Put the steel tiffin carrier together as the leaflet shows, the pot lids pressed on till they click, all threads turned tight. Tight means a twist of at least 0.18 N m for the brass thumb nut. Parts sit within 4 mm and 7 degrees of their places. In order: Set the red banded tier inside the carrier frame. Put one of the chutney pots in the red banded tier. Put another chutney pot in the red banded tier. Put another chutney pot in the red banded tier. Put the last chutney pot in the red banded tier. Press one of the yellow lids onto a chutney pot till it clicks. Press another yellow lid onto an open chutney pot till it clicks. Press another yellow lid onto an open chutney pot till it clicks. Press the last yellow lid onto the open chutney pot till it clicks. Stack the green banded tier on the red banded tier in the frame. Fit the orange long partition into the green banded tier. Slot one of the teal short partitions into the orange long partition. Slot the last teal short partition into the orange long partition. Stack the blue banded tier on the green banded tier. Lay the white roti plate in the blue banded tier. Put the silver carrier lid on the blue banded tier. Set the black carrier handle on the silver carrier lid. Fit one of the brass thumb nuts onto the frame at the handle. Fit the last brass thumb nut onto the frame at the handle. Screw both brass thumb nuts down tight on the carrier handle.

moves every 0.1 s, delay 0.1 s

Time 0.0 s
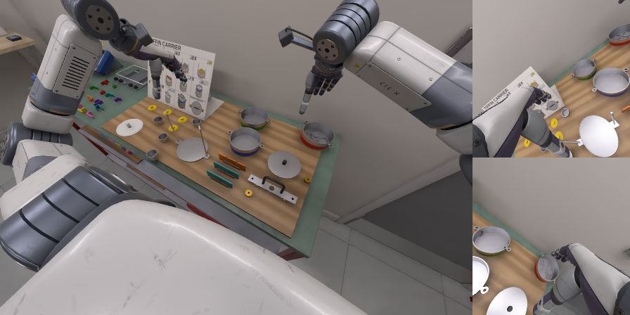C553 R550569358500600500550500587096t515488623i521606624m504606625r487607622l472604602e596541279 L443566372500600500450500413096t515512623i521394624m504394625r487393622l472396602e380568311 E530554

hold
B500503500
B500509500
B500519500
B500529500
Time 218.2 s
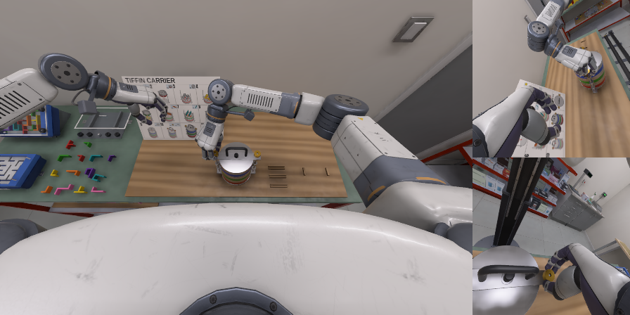C562 R476628322500600498451498413017t514529624i524561625m506561625r489543556l478542551e560576321 L428601340501600499412501453028t515475624i524432625m506431625r490460566l478460559e358553264 E500563

R501500499
hold
R500501499
R500502499
hold
R501502499
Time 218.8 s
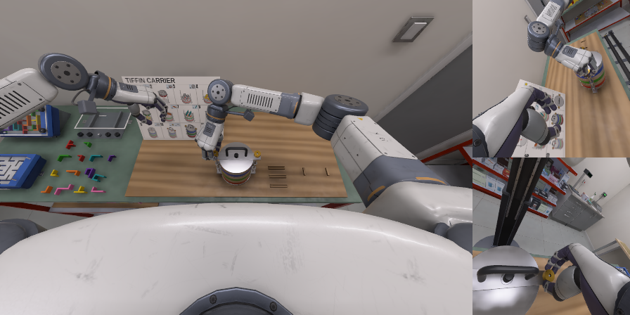C562 R475628322500600498451498413017t514529624i524561625m506561625r489543556l478542551e560576321 L428601340501600499412501453028t515475624i524432625m506431625r490460566l478460559e358553264 E500563

R501501498
R499500498
R499500499
Rt503514497i499495498
R499501499
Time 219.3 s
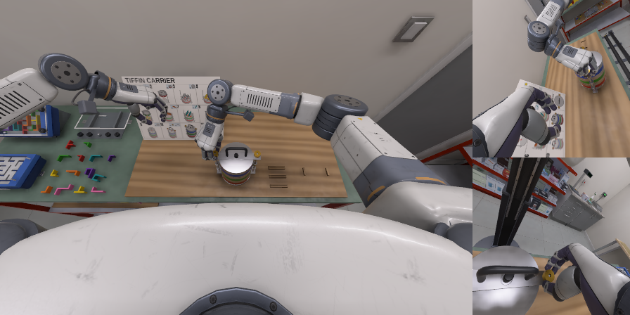C562 R475628322500600498451498413017t514529624i524561625m506561625r489543556l478542551e560576320 L428601340501600499412501453028t515475624i524432625m506431625r490460566l478460559e358553264 E500563

R499502500
hold
R499502498
R498501498
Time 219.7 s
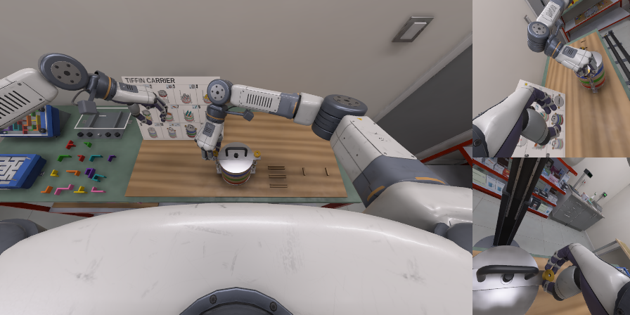C562 R475628322500600498451498413017t515529624i524561625m506561625r489543556l478542551e560576321 L428601340501600499412501453028t515475624i524432625m506431625r490460566l478460559e358553264 E500563

R499500499
R499500500
R500501500
hold
R500502500
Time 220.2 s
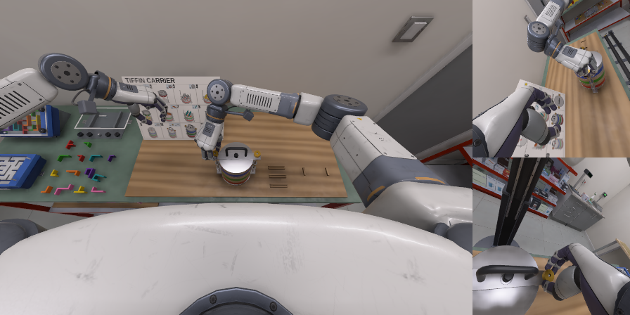C562 R475628322500600498451498413017t515529624i524561625m506561625r489543556l478542551e560576321 L428601340501600499412501453028t515475624i524432625m506431625r490460566l478460559e358553264 E500563

R499501500
R498500500
hold
R499501500
hold
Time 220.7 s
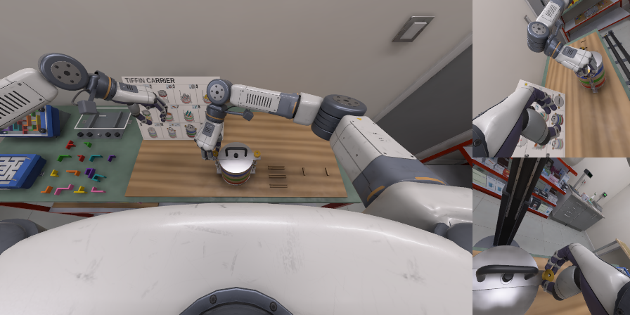C562 R475628322500600498452498413017t516529624i524561625m506561625r489543556l478542551e559576321 L428601340501600499412501453028t515475624i524432625m506431625r490460566l478460559e358553264 E500563

R500502500
hold
R498501500
R498500501t500514496m501496498
R499500501
R500501501
hold
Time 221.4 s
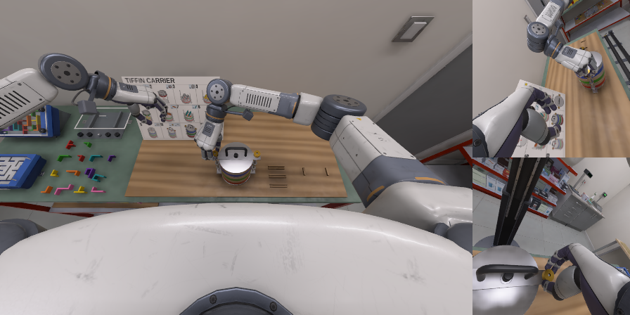C562 R475628323500600498451498413017t516529624i524562625m507561625r489543556l478542551e559576321 L428601340501600499412501453028t515475624i524432625m506431625r490460566l478460559e358553264 E500563

R499502501
hold
R498501501
R499500501
hold
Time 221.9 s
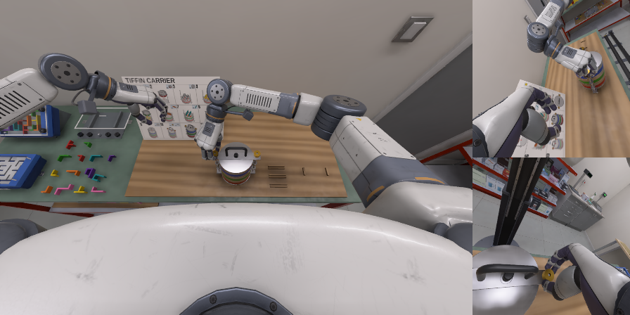C562 R475628323500600498451498413017t516529624i524562625m507561625r489543556l478542551e559576321 L428601340501600499412501453028t515475624i524432625m506431625r490460566l478460559e358553265 E500563

R500501501
hold
hold
R500502501t500508498i499496499m500497499 L502501500500501500500t500491500i500510500m500508500
R500503501t500501500i500499500m500499500 L505501499501502499500t500489500m500511500
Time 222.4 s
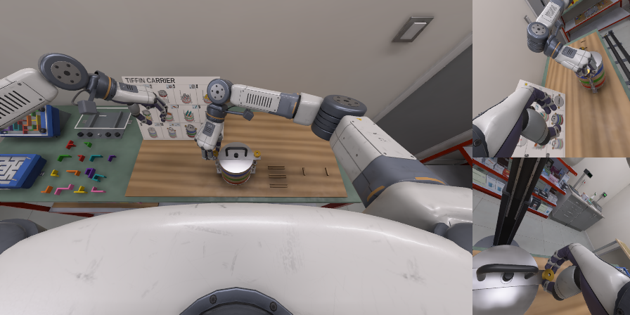C562 R475628323500600498451498413018t516530624i524562625m507562625r489543556l478542551e560576321 L428601340501600500412501453024t515473624i524435626m506433625r490460566l478460559e358553265 E500563

R500502501t500498500i500502500m500502500 L509502497501503499500i500506499
R500499501t500496500i500504500m500504500 L511502495502504499500t500497500i500503499
R500490501t500492500i500508500m500509500r500499501l500499501 L515503494503506499500m501500500
R500479501t500492500i499510500m500512500r500500503 L518503493503508498500t501496498i499504499m500501499r500500498l501500499
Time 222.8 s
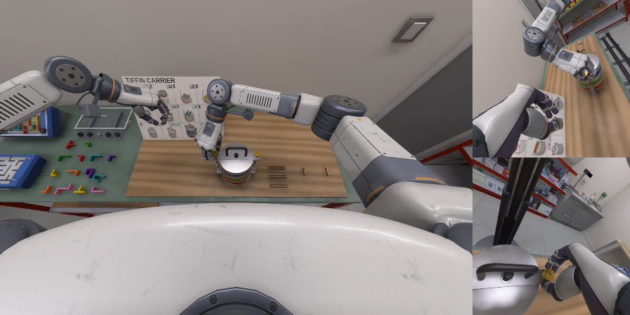C562 R475627323500600498451498413027t516525624i524567625m507567625r489543556l478541551e560576321 L432602338502600502409503458008t515465624i524442625m506442625r490460566l478460559e359553265 E500563

R503468500499497501500t499495500i499507500m500508500r500499504l501498505 L521503493504508498500t501498499i500499500m500501500r500500499l501500500
R507463500498493501500i500503500m500503500r501497504l501499504 L522503492504508498500t501494498i500501499m500503499r500500499l500500499
R512466500497487501500r500498505 L522504491504509498500t501490497i499503499m500505498r500500497l500500497
R516472500497483501500r500500504l501500502 L522504491504509499500t501489497i499505499m500505498
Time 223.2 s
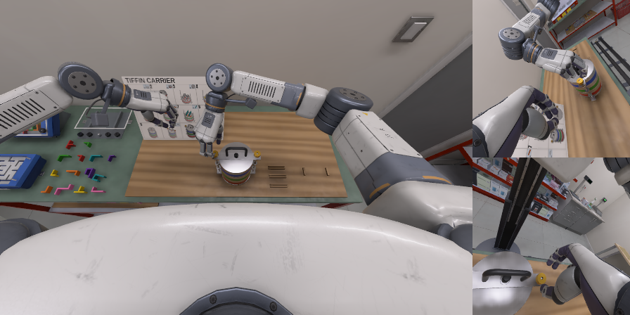C562 R477616323499600497457496410040t515520624i524574625m507574625r490540561l478539555e560572322 L439603336505600506406507467001t516460622i523443624m506444624r490460565l479460558e359555267 E500563

R518479500496480502500r500501503e499487504 L522505492504509499500r500500497
R520484501496479502500r500500502l500500502 L522505492504509499500t499509503i501496501m500496502r500500503l500501503
R520488501496479502500r500500502l500500502e500488503 L522505491504509498500t499509503i501498501r500499504
R519491500496479502500e500483504 L522505491504508498500i501498501l500500502
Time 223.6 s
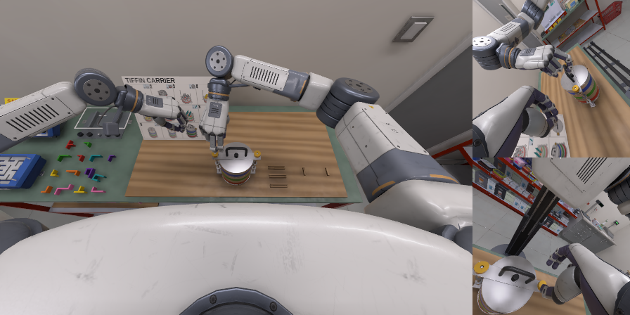C562 R485607323498600491485490402040t515520624i524574625m507574625r490540565l478539558e560566324 L449605332508599511402510481003t515461623i523443625m506444624r490460565l479461558e361558270 E500563

R519492500496480503500r500500501l501500501e502476505 L522505492504508499500m500499501r500500501l500500501
R520494500496480503500l501500501e503473505 L523505492505509499500
R520496500496480503500e504476503 L522505492505509499500
R520497501497479503500e500480503 L522506491505509499500
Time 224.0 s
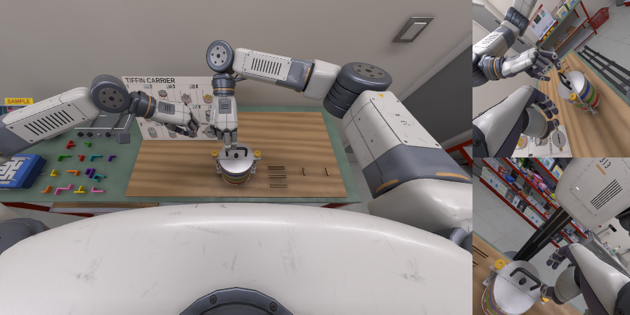C562 R491605323497599486509486401040t515520624i524574625m507574625r490541566l479539559e561559325 L457606330510598516401512492006t515464624i524442625m506443625r490460566l479461559e362560274 E500563

R519498501497479504500e501482502 L522506491504508499500
R519499500497480504500e504481501 L522508491504508499500
R520500500496480505500e503484501 L522508492505508500500
R520501500496480505500e505484500 L522508492505509500500
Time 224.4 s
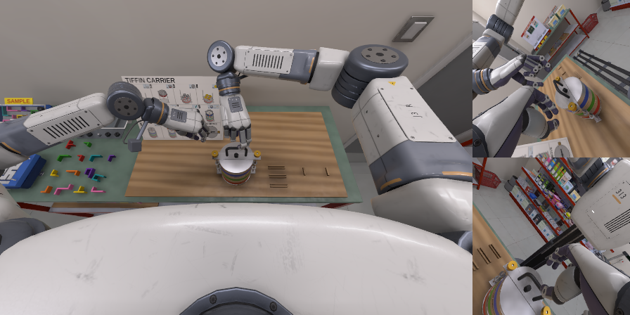C562 R500604323496598480540483410040t515520624i524574625m507574625r490540566l479539559e562550326 L466609326514597521401513505006t515464624i524442625m506443625r490460566l479461559e366564279 E500563

R520503500497480505500e504485500 L520508492505508500500
R520505500497480505500e506490499 L517510493504507500500
R519506500497480506500 L514509495503505500500
R519509500497480506500e507497499 L510510496502504500500
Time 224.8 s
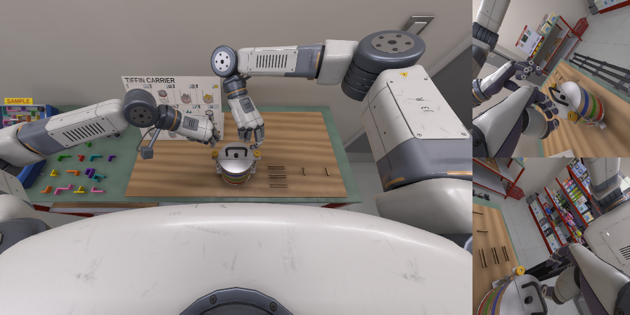C562 R507605323495596474564483425040t515520624i524574625m507574625r490540566l479539559e565547326 L474613324516596525402512515006t515464624i524442625m506443625r490460566l479461559e369567283 E500563

R518512501498481506500e506495500 L506512498
R517516501498483505500e505495500 L503514499
R511523500498488504500 L501514500
R507529500499493502500 L501514499
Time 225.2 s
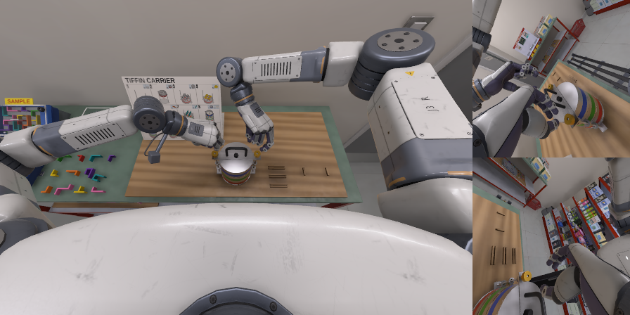C562 R514611323494595470580487441040t515520624i524574625m507574625r490540566l479539559e567546325 L475618323516595526402512517006t515464624i524442625m506443625r490460566l479461559e370570284 E500563

R503530500500497501500 L500512500
R502527500 L500509500
R500517500
hold
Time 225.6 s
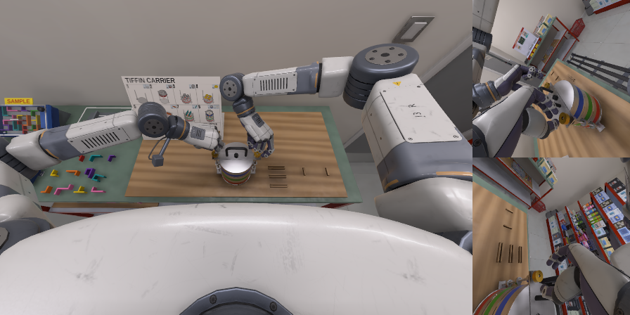C562 R515621322494595469582487444040t515520624i524574625m507574625r490540566l479539559e567551325 L475621323516595526402512517006t515464624i524442625m506443625r490460566l479461559e371571284 E500563

L500500500
hold
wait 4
R499500500
hold
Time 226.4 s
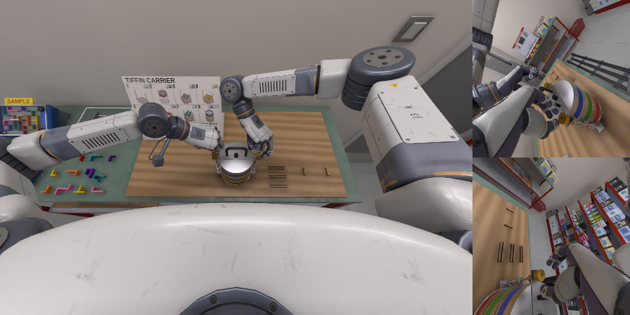C562 R514622323494595470581487443040t515520624i524574625m507574625r490540566l479539559e566552325 L475621323516595526402512517006t515464624i524442625m506443625r490460566l479461559e371571284 E500563

hold
hold
R501501500t500506500i500494500m500495500 L500501500
R501502500t500512500i500488500m500489500 L500502500
R501503500t500511500i500488500m500489500 L500503500
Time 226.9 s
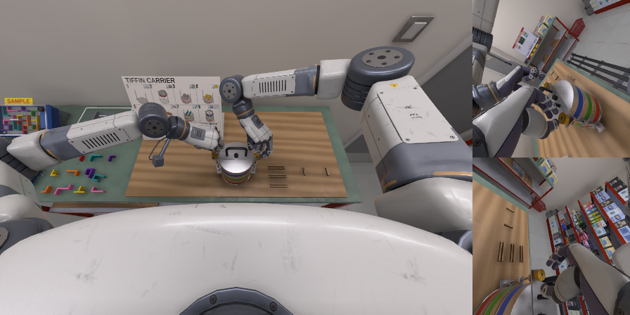C562 R514622323494595470581487443033t515523624i524571625m507571625r490540566l479539559e566552325 L475621323516595526402512517006t515464624i524442625m506443625r490460566l479461559e371571284 E500563

R500503500t500511500i499489500m500489500 L500503500
R500503500t501511496i499494498m499495498r500500499 L500503500
R500503500500499500500t500502500i500497500m500497500r500499500 L500503500
R500503500t501510496i499494498m500495498r500500499 L500503500
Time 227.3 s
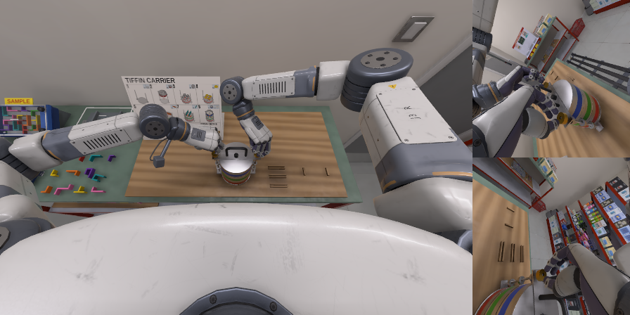C562 R515623323494595470582487444006t516538623i523558624m506559624r490540566l479539559e566553325 L475623323516595526402512517006t515464624i524442625m506443625r490460566l479461559e371572283 E500563

R500503500t503526488i497486495m499487494r500500497l500500498 L500503500
R500503500t500502500i500499500m500499500r500501500l500499500 L500503500
Rt501502500i500498500m500500501r500500497l500500497
R500502500t500490504i501503501m501505503r500500502l500500501 L500502500
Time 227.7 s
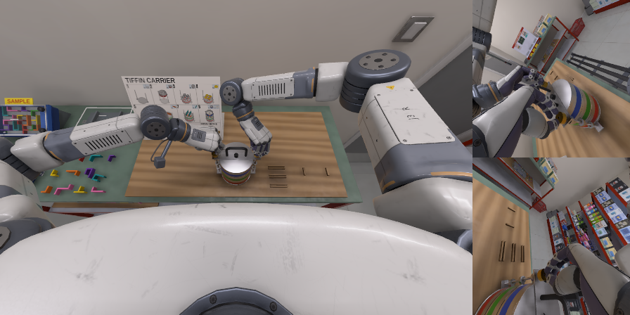C562 R515624323494595469582487444000t516544621i523554624m506555623r490541564l479539558e566554325 L475624323516595526402512517006t515464624i524442625m506443625r490460566l479461559e371572283 E500563

Rt500495502i500501500m500501501r500500499l500501500
Rt499493503i501504502m500502502r500500502l500500502
Rm500501501
Rt499494502i501505502
R500504500500508500500t500494502i502506502r500500501e505499499 L500502501500508500500
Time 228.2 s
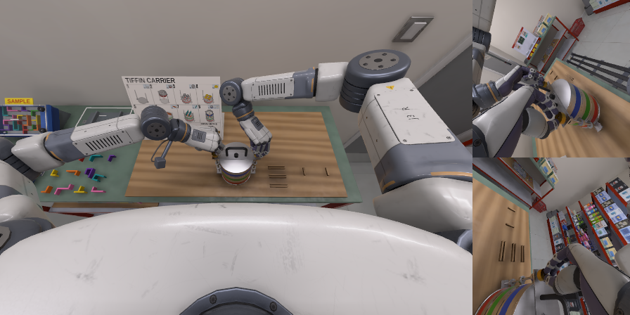C562 R515624323494595470582487444001t515540624i523554625m506557625r490540565l478539559e566554325 L475624323516595526402512517006t515464624i524442625m506443625r490460566l479461559e371572284 E500563

R501507500500523500500t500493502e514505497 L499505501500523500500
R502509500500539500500i502507502e529507493 L499506502500538500500
R502509500499551501500t500492502e544511487 L500506503500551500500
R502509500499560501500t500491502i501508502e555510481 L501505503500560500500i500501500
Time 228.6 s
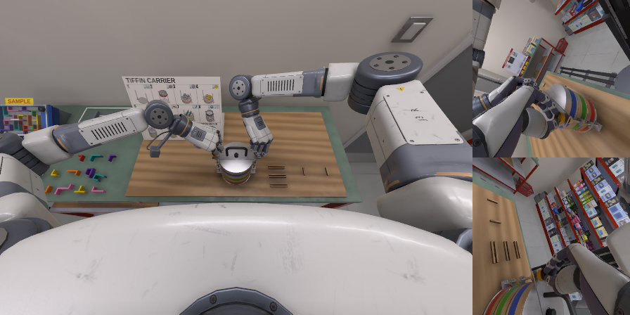C562 R515624324482595476551488415001t514540624i524554624m506557625r490540566l478539559e575554324 L476625324526595517418512556006t515464624i524442625m506443625r490460566l479461559e376573291 E500563

R502509500499564501500t501491502i501509502e563511473 L501505504500564501500
R501509499499566501500t501490502i501510503e566509466 L501505503500566501500
R501508498499567501500t501489502e565505460 L501505503500566501500
R500508498499567500500t502488502i502510503e560500457 L502505503499566501500e564490543
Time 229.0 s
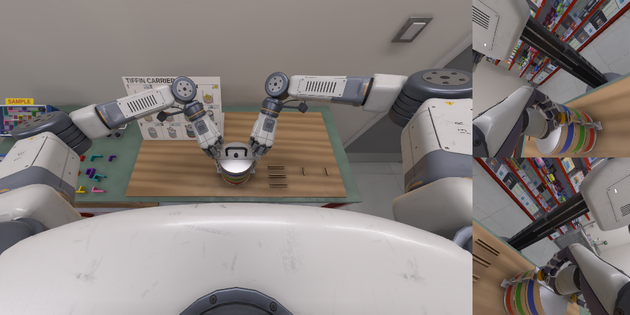C562 R515624324470595495480488403002t514539623i523554624m506557625r490540566l478539559e593556316 L476625323531595495479512597006t515464624i524443625m506443625r490460566l479461559e390575304 E500563

R499508499499565500500i502512503e551496458 L502505503500564501500e562473540
R499508500500560500500t502489503e538490465 L502505503500560501500e558460535
R500508500500546501500t501492502i501509503m500499500e524487477 L501504503500546501500t499500501e544462524
R499507500500531502500t501502500i500501501m500496499r500500499l501500499e512487488 L500503503500531501500t499501501e531472515
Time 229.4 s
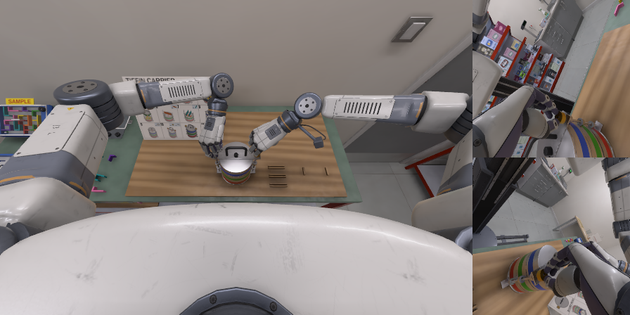C562 R515624325477595521412489454003t514538623i523555624m506557625r490540566l478539559e615551299 L476625323516595473561512578005t516463624i524442625m506443625r490460566l479461559e416562322 E500563

R499506501499522501500t502509497i500497499m500494497r500500497l501500497e503482498 L499503503500522501500
R499506501499520500500t503512496i500496499m499494497 L499502502500520500500e515497504
R500504502499513500500t502507498i500498500m500498499r500500497l501500497 L500501502500514500500i500501500
R501502502500500500500t500493502i501506502m500505502r500500502l500500502 L500500502500500500500t500502500
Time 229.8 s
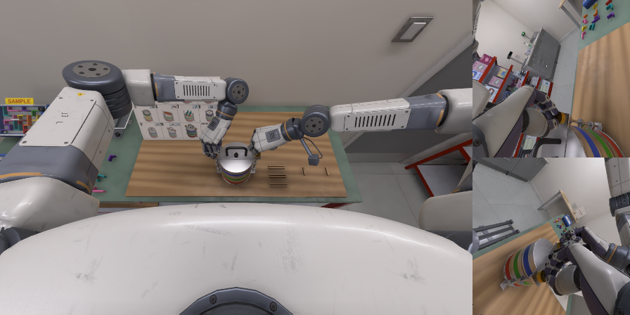C562 R515624324482595525403488478000t515543622i523552623m506552623r490540563l479539556e616543299 L476624323508595470579512560006t515463625i524443625m506443625r490460566l479461559e423558324 E500563

R501501503500488500500t500493503i501507503r500500502l500500502e504517496 L500498502500488501500i500501500
R501499503500482500500i501508503e504526495 L500497502500481500500
R500498502500479500500i501507502r500500501l500500502 L499495501500479500500t501500500
R500499501500469500500t500497501i501505501 L498498500501469500500t501499500
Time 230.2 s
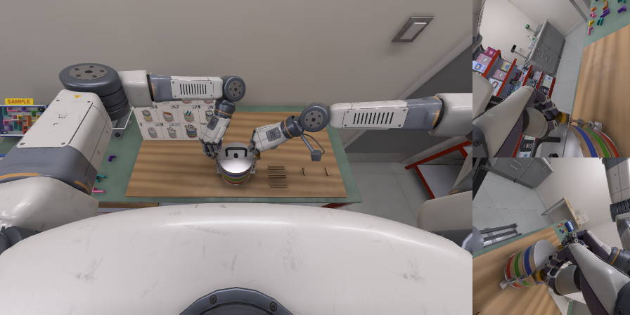C562 R515624324478595522408488463006t515537624i524558626m506557625r490540565l479539558e616549297 L476624323513595472568512572007t514465625i524443626m506443625r490460566l479461559e420559323 E500563

R499500501500455500500t500499500i500500499l500500501 L498500499500456500500e460505486
R498501501499444501500i500497499 L497502500500445499500i500499500
R497501503499438500500e450509542 L497501500500439499500e440505471
R497500502500435500500 L497501499500435499500
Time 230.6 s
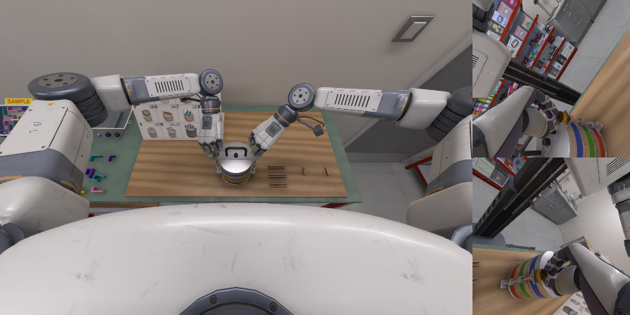C562 R515624323469595502455487412007t515536625i524558625m506557625r490540566l479539560e604557307 L476623323527595487505512599006t515464625i524443625m506443625r490460566l479461559e400561315 E500563

R498499502500434500500e434497542 L498500498500433500500e437499457
R498500500500435499500i499499500e432493536 L498500497500435499500
R499500501501436499500e434487530 L499499497500436499500
R499501501501442499500 L500500497500442499500
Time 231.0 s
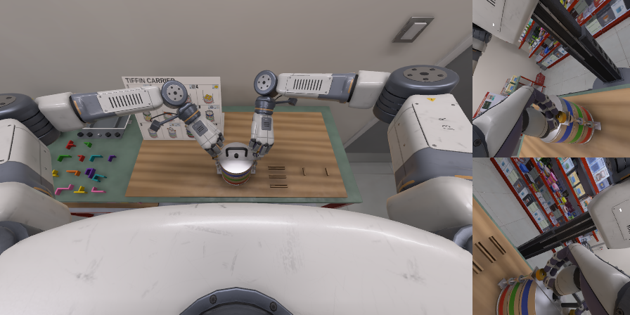C562 R514624323477595478538488408007t515536625i523558626m506557625r490540566l479539560e580555321 L476624323527596513428511568006t515464625i524442626m506443625r490460566l479461559e379560298 E500563

R499502501501454498500e456492513 L501500498501454499500e475485475
R500503501501464498500 L502501499501465499500
R501504501501477499500 L502502499501477499500
R502505501500499500500 L501504500500499499500
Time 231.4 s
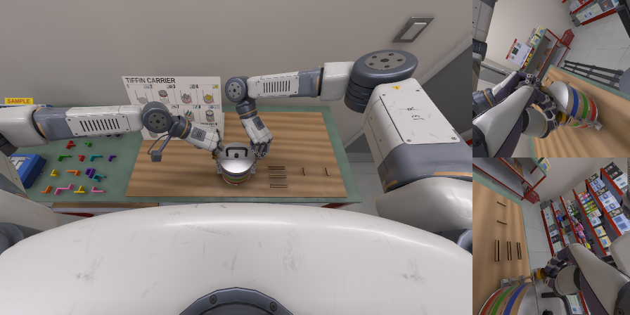C562 R514624323492595470578487439007t515536625i523557625m506557625r490540566l479539560e567554325 L475624324518595525404512524006t515464625i524443625m506443625r490460566l479461559e372555292 E500563

R502507501500518500500i501500500 L500506501500518500500e506514504
R502509502500533500500e524508494 L500508502499532501500
R501508501501545500500 L500508502499545501500
R501508501501556500500i501503501 L499507502499556500500
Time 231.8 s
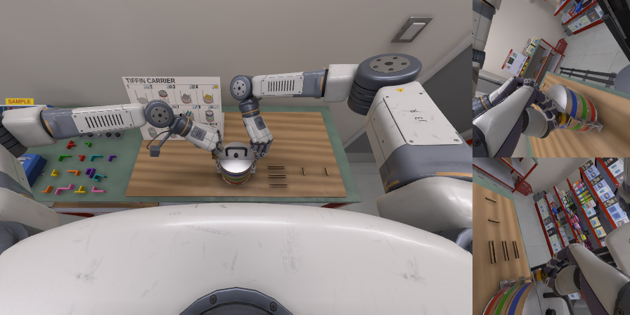C562 R514624323482595475552487415006t515536625i523555624m506557625r490540566l479539560e575555324 L476624324525595518418511556006t515464625i523444625m506443625r490460566l479461559e376560296 E500563

R502508501500563500500 L500507503499563500500e547512542
R502508501500566501500i501504502 L501507503500566500500e557506546
R501508501500568501500i501505502 L501506503500567501500i502498501e564501545
R501508500500567501500 L501506503500567501500e568494541
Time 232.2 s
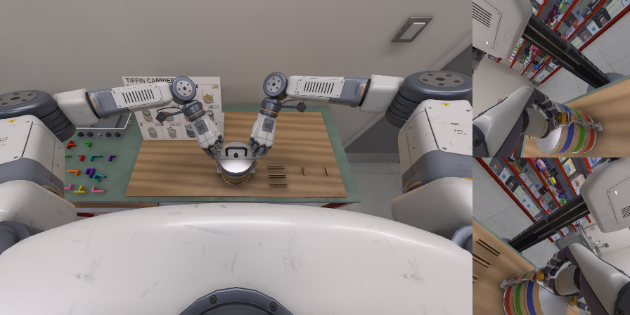C562 R514624324469595497472488405005t515536625i523554624m506557625r490540566l479539560e599557312 L476624323530595493486512598006t515464625i523444625m506443625r490460566l479461559e395563312 E500563

R501508501500565500500i501507503 L501506503500564501500e565492533
R501508501500561500500 L501506504500560500500i501497502e559492525
R500507501500550501500i502508503 L501506503500549500500e545495516
R499507501499537501500i502509503 L500505503500537500500i501497501e532496510
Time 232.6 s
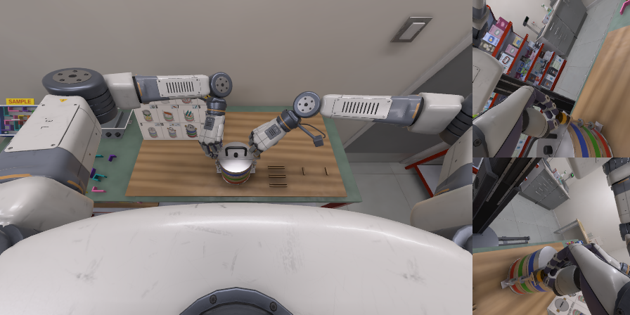C562 R515624324476595520413489452005t515536625i523554624m506557625r490540566l479539560e615553299 L476624323516595474559512580006t515464625i524444626m506443625r490460566l479461559e416559323 E500563

R499506502499527501500 L500505503499527500500e521502505
R499505502499522501500i503510503e504489496 L500504503499523500500e516504503
R500503502500508501500i503511503e503500496 L500502502499509500500i501497501
R500501502500492500500i503511503e501514497 L499500502500492499500
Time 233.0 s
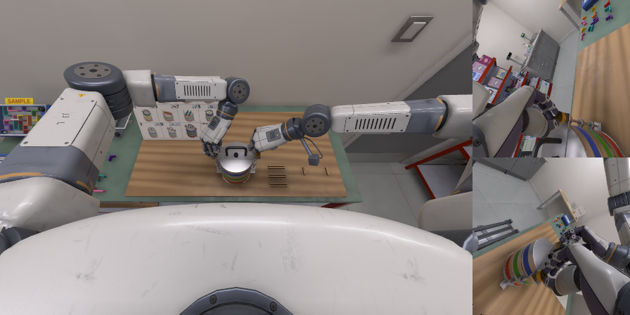C562 R515624324482595525404487477005t515536625i524555625m506557625r490540566l479539560e618548296 L476624323507595471579513561006t515464625i524443626m506443625r490460566l479461559e422559324 E500563

R499499502499481500500i502512503 L498498501499480499500
R498499501499474500500 L498496500499474499500
R498500500500463500500i501506501 L498497499499463499500i500500499
R499500501500451500500i499494499 L498500499500451499500i499502499e457506484
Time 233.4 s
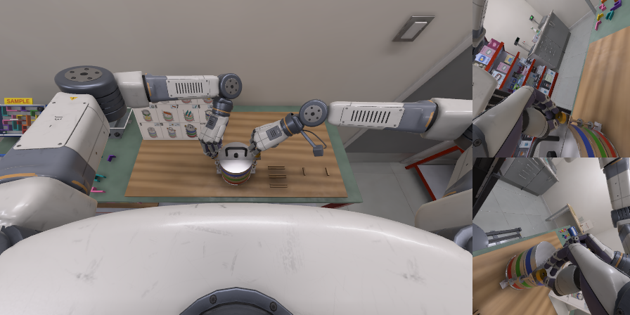C562 R515623324476595519413488452011t515536625i525566628m506557625r490540566l479539560e617553296 L476623322515595474560512579007t515464625i525440626m506443625r490460566l479461559e418560322 E500563

R499500502500442501500i498492498 L498502499500442500500
R498500503500436501500e446506544 L497501500500437500500e439503469
R497501502500435500500i499497499 L497500499500435499500
R497500502500434499500e433495541 L497500498500434499500e438499456
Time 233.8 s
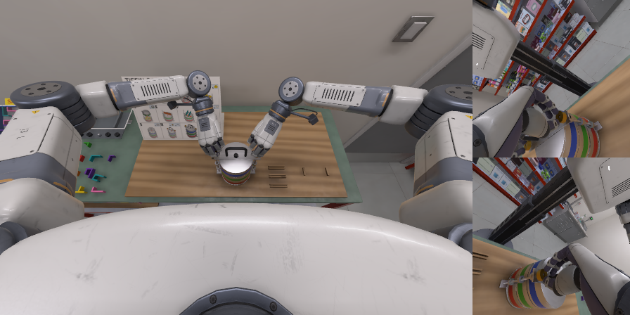C562 R514624323468595493482487402007t515536625i524558626m506557625r490540566l479539560e597559312 L476624323529596496476511596006t515464625i524442625m506443625r490460566l479461559e392562309 E500563

R498500500500436499500e433489535 L499499497500436499500
R499500500501438499500 L500499497501438499500
R500501501501446499500e448491518 L501500498501446499500e465487466
R500502501501457498500 L501501498501457498500
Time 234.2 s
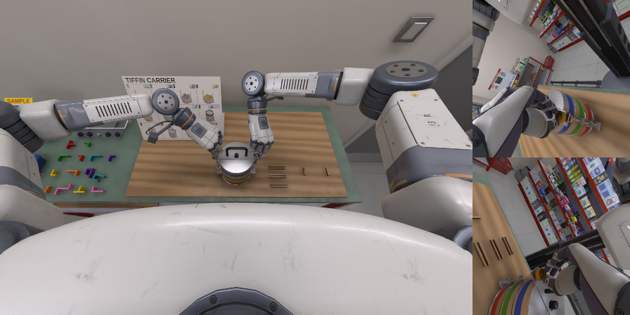C562 R514624323483595473559487420007t515536625i523557626m506557625r490540566l479539560e574556323 L475624324522596519413511549006t515464625i524442625m506443625r490460566l479461559e375559294 E500563

R500503501501466499500 L502502499500466498500
R501505501501484499500 L502503499500484499500
R501506501501507499500e503502499 L501505500500507500500e502507501
R502508502501525499500e517505496 L500507501500524500500e508515506
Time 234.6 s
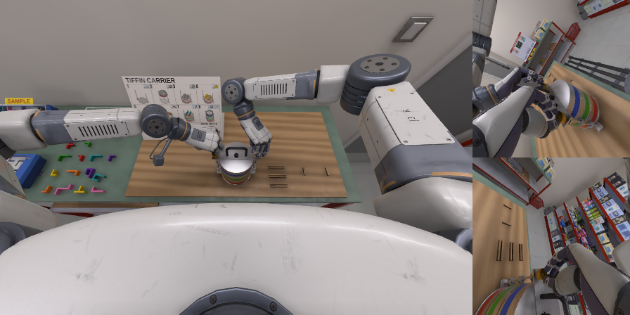C562 R515624323492595470578487439007t515536625i523557625m506557625r490540566l479539560e567555325 L476624324518595525404512524006t515464625i523443625m506443625r490460566l479461559e372557291 E500563

R502509502500538501500e530506492 L500508501499538500500
R502508501500550501500i501501500e546511485 L499507502499550501500
R501508501500560501500e558516477 L499506503499560501500
R501508501500565500500i501502501e565515469 L500506503499565501500i501498501
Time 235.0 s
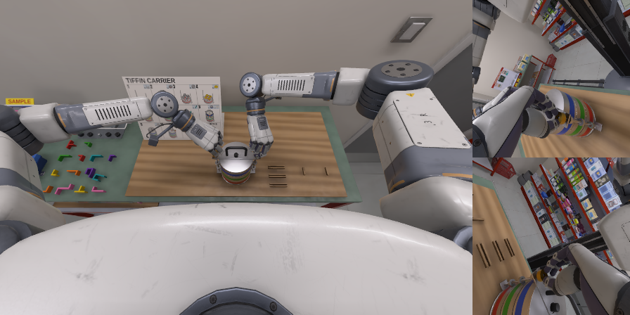C562 R515624323476595480527487405006t515536625i523555624m506557625r490540566l479539560e583558321 L476624324529595510436512576005t515464625i523444625m506443625r490460566l479461559e381563301 E500563

R501508501500567500500i501503502e567509462 L501506503500566500500
R501508500500568500500e566504456 L501506503500567500500e565499543
R501508500500567501500i501504502e560500454 L501506503500566500500i502497502e567493538
R501508501501564501500t500501500i501506502e550495456 L501506503500563501500e563493530
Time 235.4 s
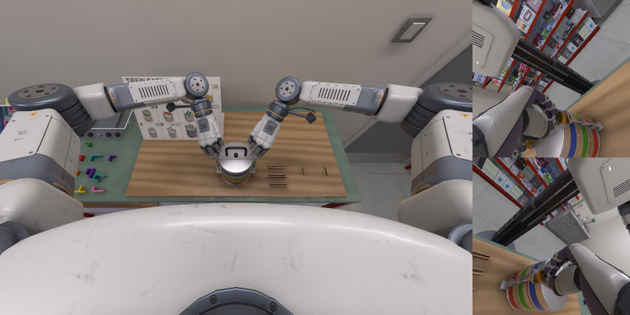C562 R514624324470595503454488412006t515535625i523554624m506557625r490540566l479539560e601559311 L476624323528595487506512599005t515464625i523444625m506443625r490460566l479461559e397563314 E500563

R501508502500557501500e537489465 L501506503500556501500e554494521
R500507502500545501500i502507502 L500506503500545501500i502496501
R500506502499534501500i502507502 L500505503499535500500
R499505502500527500500i502508503 L500504503499527500500e519503504
